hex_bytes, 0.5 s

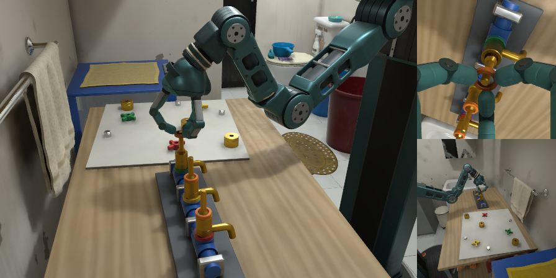R -57 361 716, -13 98 -12, 99 13 3, 21, tips 0 -20 137, 16 9 136, -16 9 136. Base. Camera 504, 0 46 89, 100 0 0

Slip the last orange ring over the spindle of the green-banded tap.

83C843A0B800800800F4880081A7DF7E47F27CE80D7F37D9800800800
